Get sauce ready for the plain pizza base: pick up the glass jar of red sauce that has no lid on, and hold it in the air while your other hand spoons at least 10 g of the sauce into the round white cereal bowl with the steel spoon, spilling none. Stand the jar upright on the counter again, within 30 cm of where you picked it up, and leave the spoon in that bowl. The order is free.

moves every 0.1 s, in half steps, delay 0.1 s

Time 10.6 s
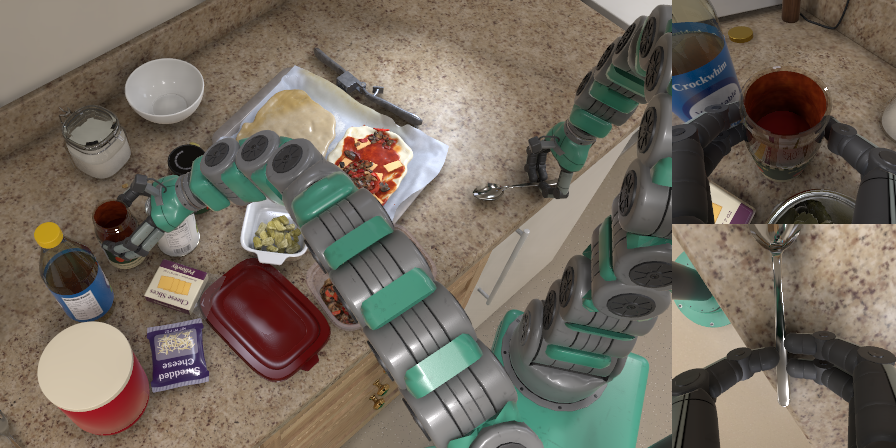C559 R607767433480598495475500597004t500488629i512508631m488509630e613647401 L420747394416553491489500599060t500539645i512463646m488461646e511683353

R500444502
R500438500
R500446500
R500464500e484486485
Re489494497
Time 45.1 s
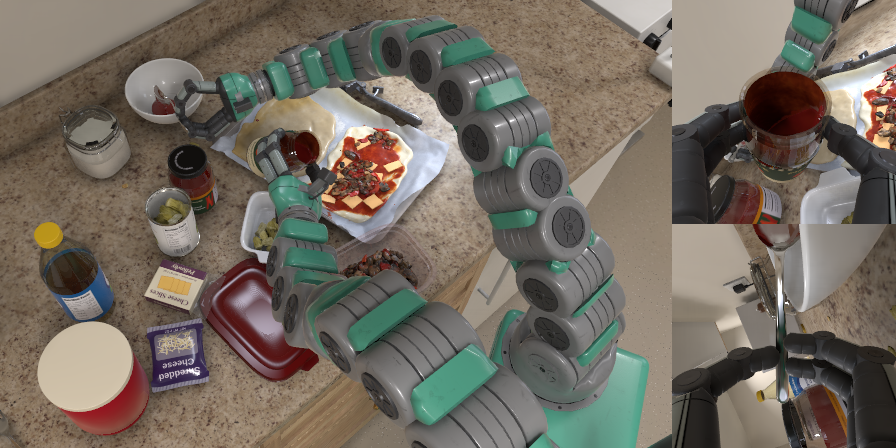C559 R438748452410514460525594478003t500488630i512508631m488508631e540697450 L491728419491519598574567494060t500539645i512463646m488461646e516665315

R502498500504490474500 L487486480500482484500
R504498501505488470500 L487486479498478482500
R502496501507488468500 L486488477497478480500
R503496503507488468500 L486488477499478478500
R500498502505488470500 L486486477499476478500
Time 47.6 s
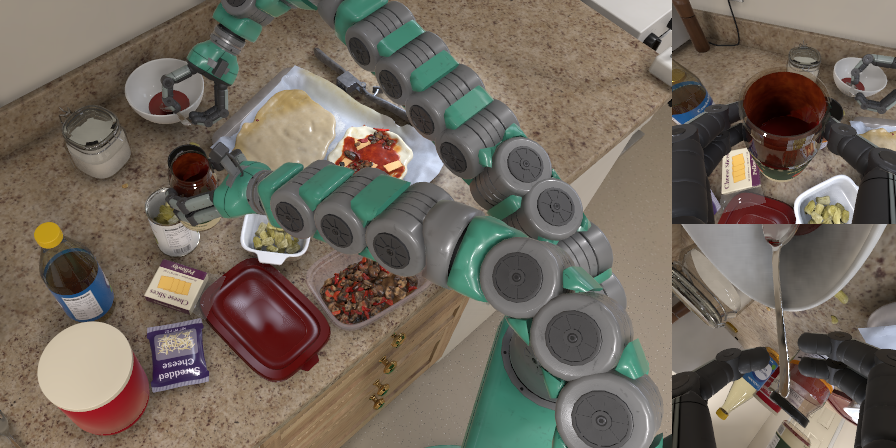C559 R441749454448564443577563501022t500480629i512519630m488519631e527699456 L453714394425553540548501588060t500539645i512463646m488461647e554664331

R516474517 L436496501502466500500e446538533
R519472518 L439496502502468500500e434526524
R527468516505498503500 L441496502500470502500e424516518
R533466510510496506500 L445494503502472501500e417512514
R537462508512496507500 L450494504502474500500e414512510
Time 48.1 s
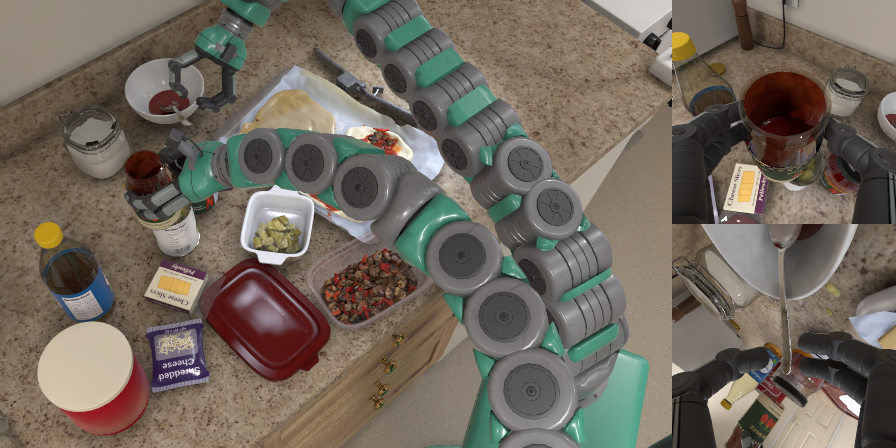C559 R446741458447564445576565503023t500479629i512519630m488520631e533693457 L437714394417553515519501598060t500539645i512463646m488461647e536672338

R538462505514496509500 L455494503502478500500e419512507
R535468502514494509500 L462496503502482501500e428516509
R533468500514494509500 L466496502500484502500e435520512
R535470502515496511500 L466502502500484500500e436524515
R539462501517496510500 L466506502500484500500e440530523
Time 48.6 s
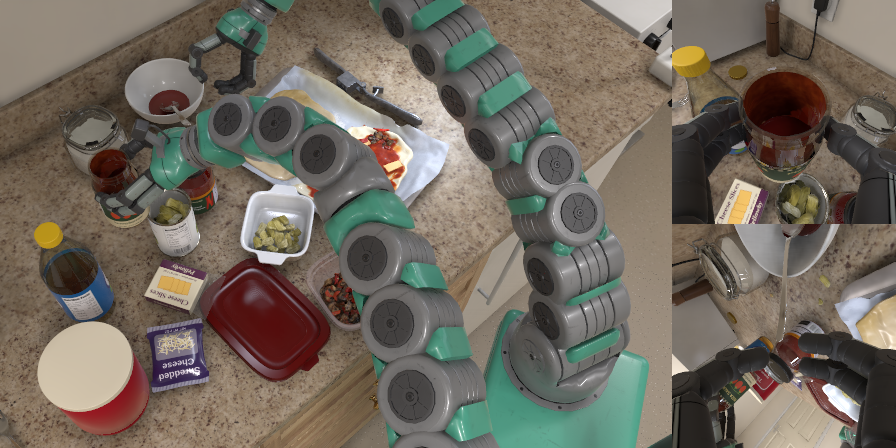C559 R455732459444567451570570515023t500479629i512519630m488520631e542676450 L426713394415553499499500600060t500539645i512463646m488461647e516676341

R541464498517494510500 L464512505500484502500e445536528
R535466502516494508500 L474522502500488502500e464532523
R527476502512496507500 L486528503e484524512
R516484500507498504500 L496520501e497512505
L500510500500500500500e499504502
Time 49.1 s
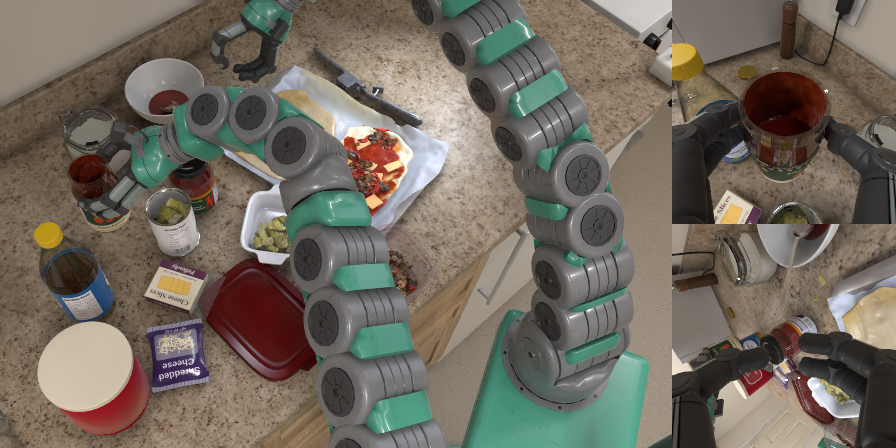C559 R464724459439568458563573527023t500479629i512519630m488520631e549665442 L419719394415553491489500599060t500539645i512463646m488461647e508684345

Le500498502
hold
R500500500 L500498502
L497504503500506500500
L491512506500512500500
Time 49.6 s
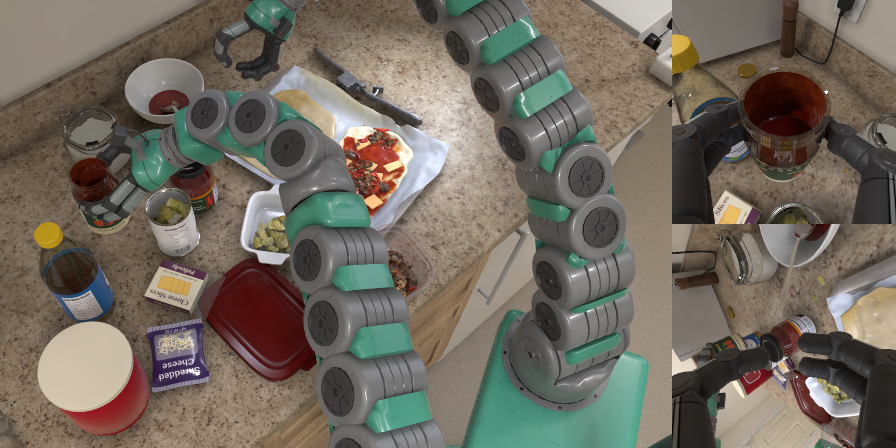C559 R465724459440568458563573527023t500479629i512519630m488520631e549665443 L419719395415553491489500599060t500539645i512463646m488461647e508683345

L483520508500520500500
L480530509500528498500
L474538510500534500500
L474548510500534500500
L481556509500526500500
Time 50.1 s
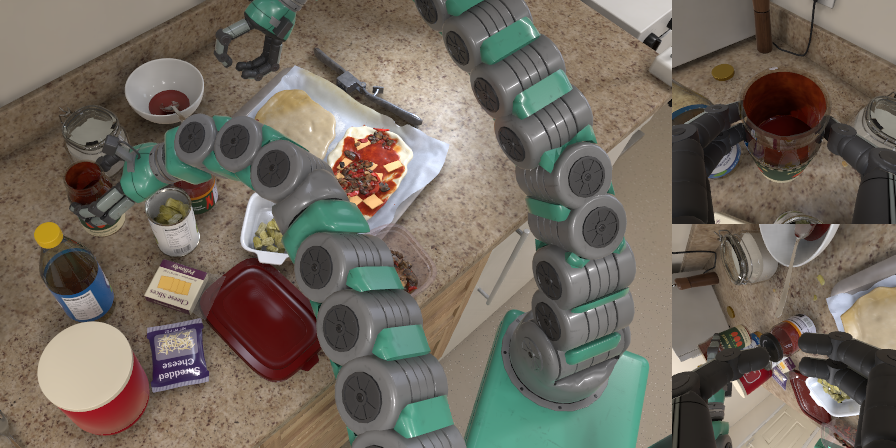C559 R465724459440568458563573527023t500479629i512519630m488520631e549665443 L413728398416553510512500599060t500539645i512463646m488461647e510682340

L491568504502514500500e501518506
L496566501500506500500e503522512
R500500500 L502552501
L501536498
L500522502
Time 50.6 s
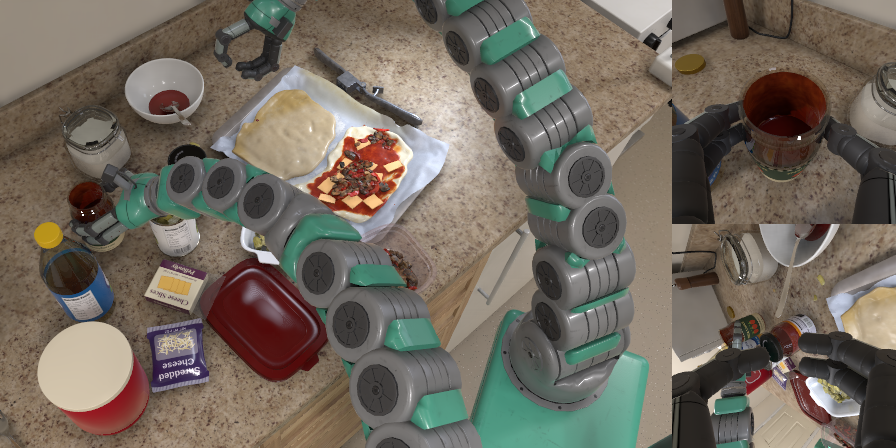C559 R465724459440568458563573527023t500479629i512519630m488520631e549665443 L411744399417553518521500598060t500539645i512463646m488461647e510688342

R500500500 L500514502
L500512502
L500508500e501498506
hold
hold
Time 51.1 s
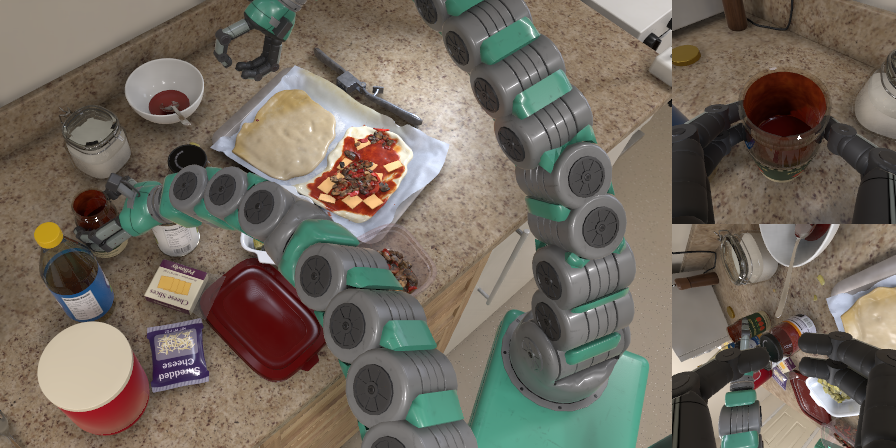C559 R465724459440568458563573527023t500479629i512519630m488520631e549665443 L411747399417553519522500598060t500539645i512463646m488461647e510689343

L501500498
hold
hold
L500502500t500468491i500526494m500527494
Lt500486498i500511499m500511499
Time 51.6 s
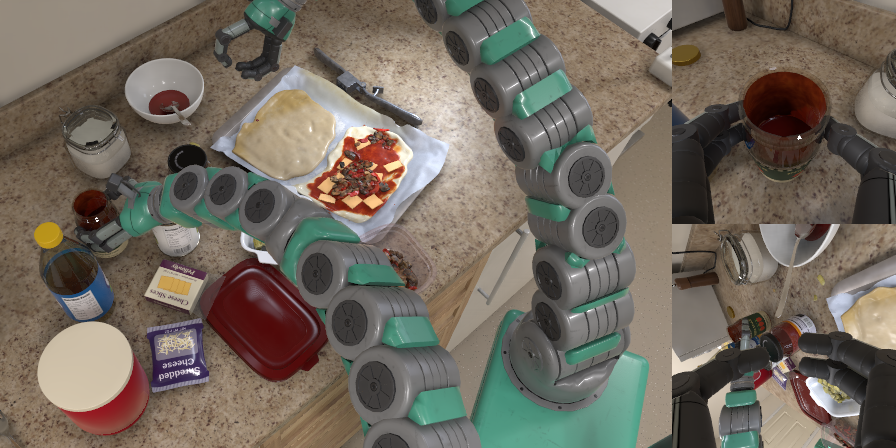C559 R465724459440568458563573527023t500479629i512519630m488520631e549665443 L411747399417553518522500598060t500539645i512463646m488461647e510689343

Lt500501500i500499500m500499500
Lt500501500
Lt500501500i500498500m500498500
Lt500501500i500498500m500498500
Lt500503500i500495500m500496500
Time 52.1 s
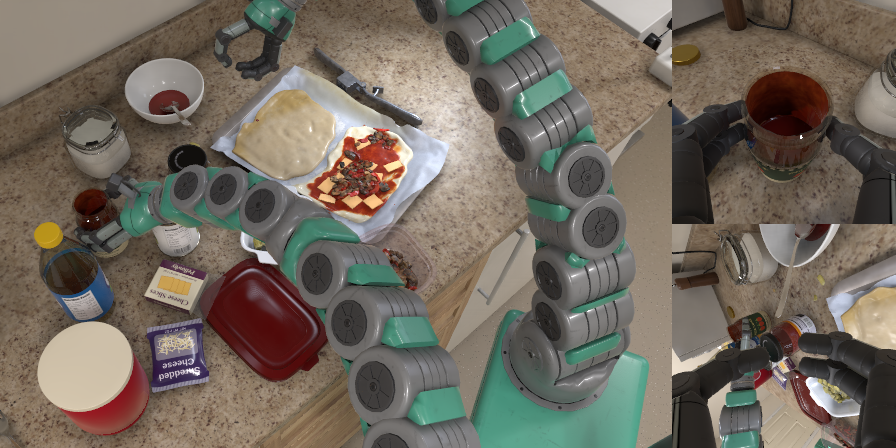C559 R465724459440568458563573527023t500479629i512519630m488520631e549665443 L411747399417553518522500598066t500543645i512461647m488459647e510689343

Lt500509500i500489500m500491500
Lt500509500
Lt500506500m500495500
Lt500501500
hold
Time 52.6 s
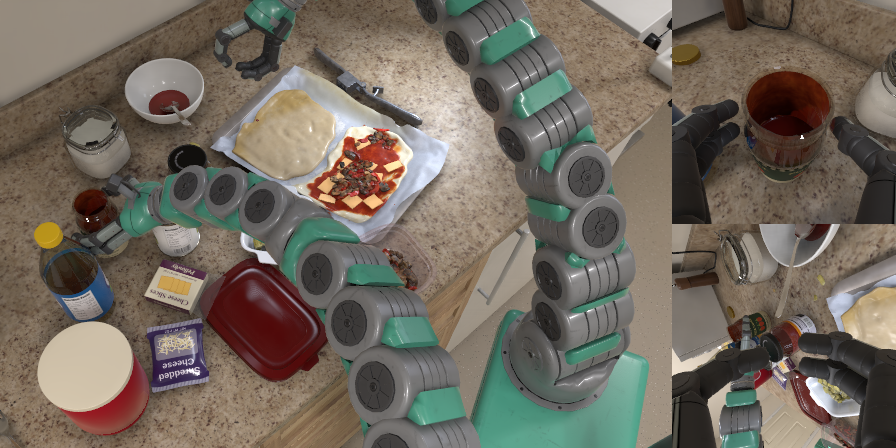C559 R465724459440568458563573527023t500479629i512519630m488520631e549665443 L411747399417553518522500598084t500552645i512451647m488451647e510689343

hold
L506490499
L512480497
L518474496
L521472493
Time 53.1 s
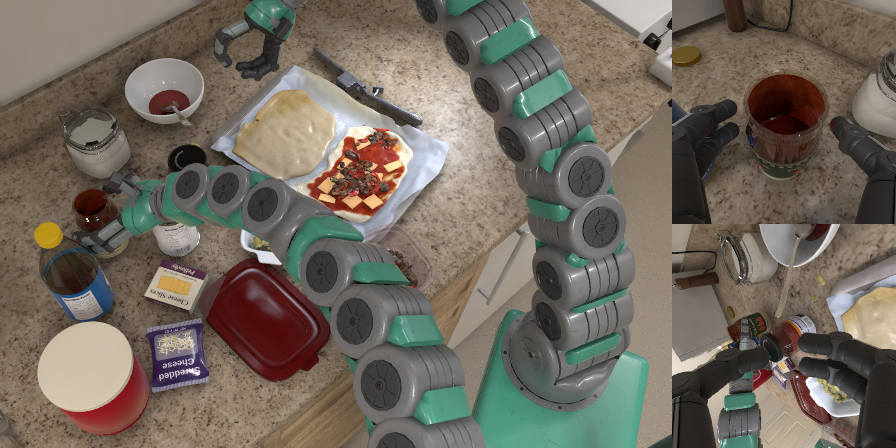C559 R465724459440568458563573527023t500479629i512519630m488520631e549665443 L413745399417553519522500598084t500551645i512451647m488451647e513686343

L525462494
L532452494
L537446493
L541444490
L541432490
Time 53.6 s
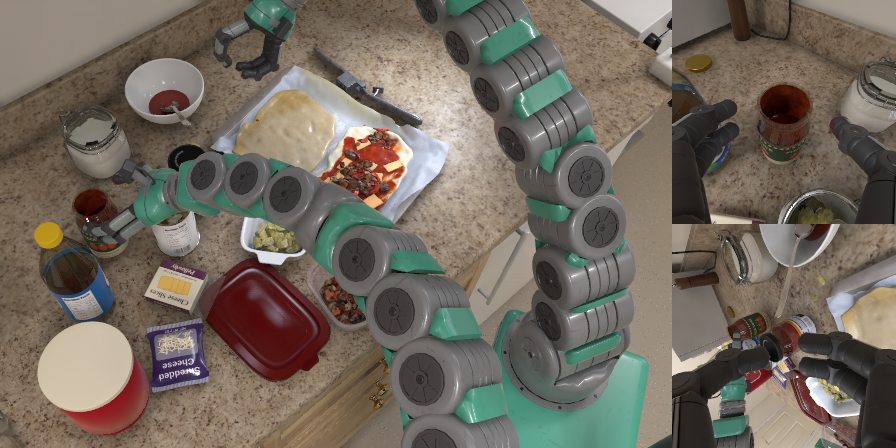C559 R465724459440568458563573527023t500479629i512519630m488520631e549665443 L421733397417553519522500598084t500551645i512451647m488450647e524676342

L541422492
L539424493
L534428494
L524442496
L516460498
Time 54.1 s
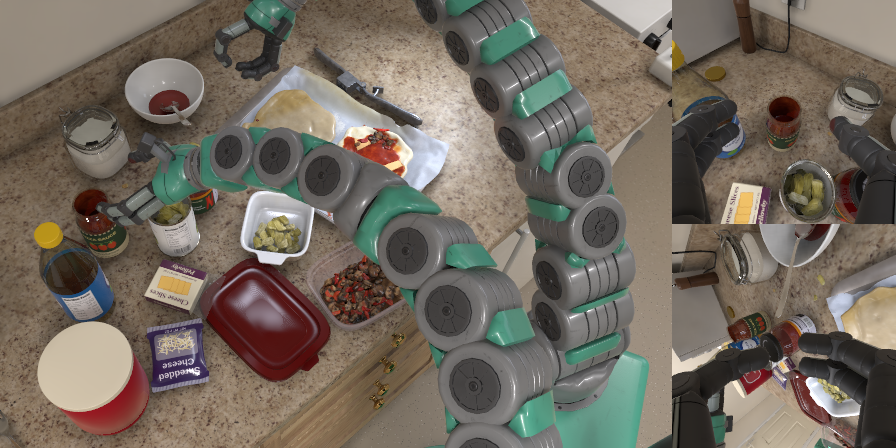C559 R465724459440568458563573527023t500479629i512519630m488520631e549665443 L431713395417553519522500598084t500551645i512450647m488450647e534663338

L508478498
hold
L500500500
hold
hold
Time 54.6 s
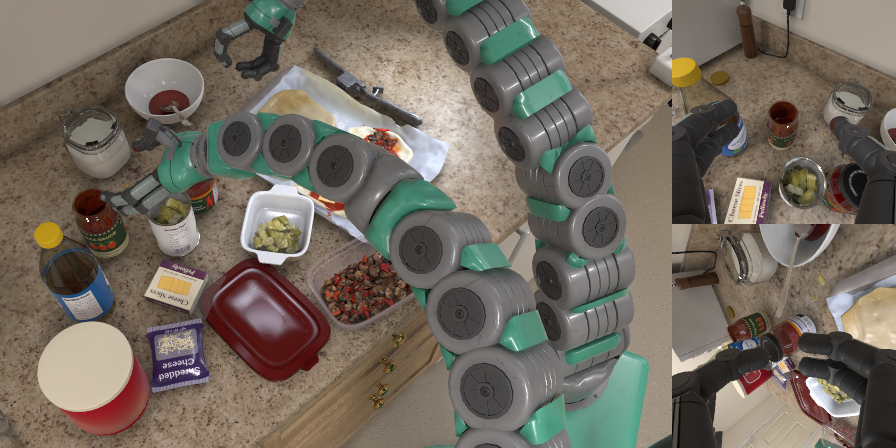C559 R465724459440568458563573527023t500479629i512519630m488520631e549665443 L433709394417553518522500598084t500551645i512450647m488450647e535662337

hold
hold
hold
hold
hold
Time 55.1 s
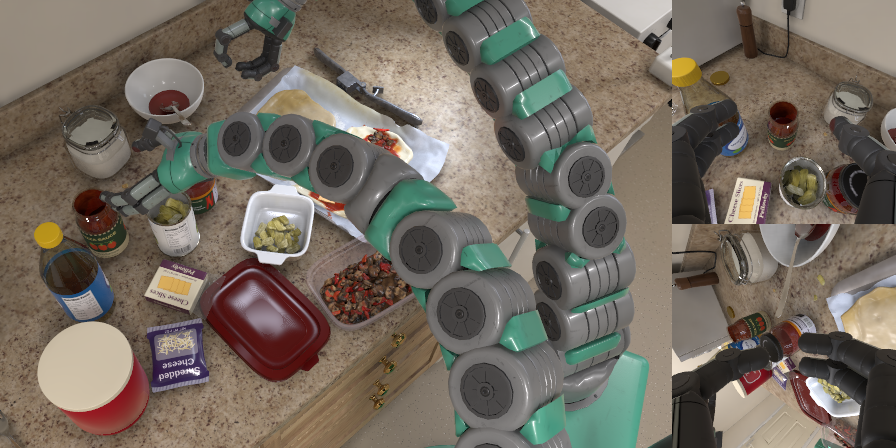C559 R465724459440568458563573527023t500479629i512519630m488520631e549665443 L433709394417553518522500598084t500551645i512450647m488450647e534662337

hold
hold
hold
hold
hold
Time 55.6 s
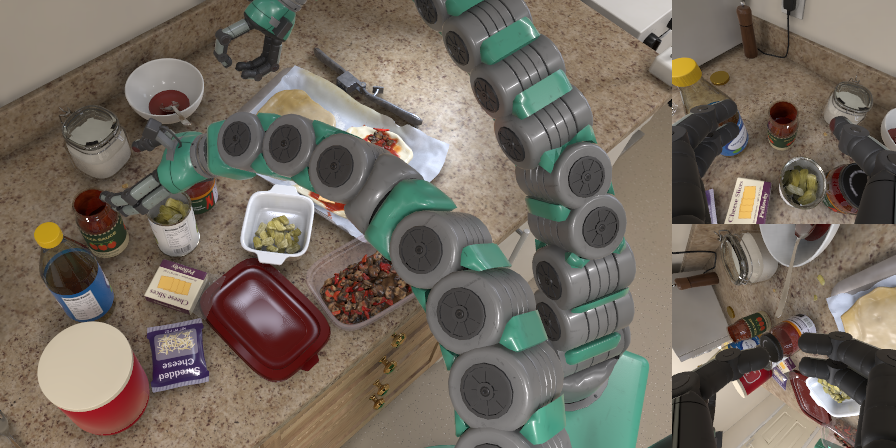C559 R465724459440568458563573527023t500479629i512519630m488520631e549665443 L433709394417553518522500598084t500551645i512450647m488450647e534662337

hold
hold
hold
hold
hold
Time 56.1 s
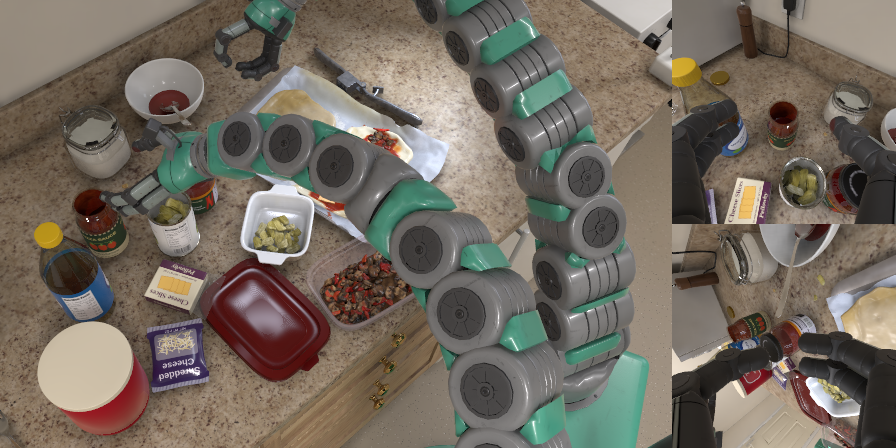C559 R465724459440568458563573527023t500479629i512519630m488520631e549665443 L433709394417553518522500598084t500551645i512450647m488450647e534662337

done
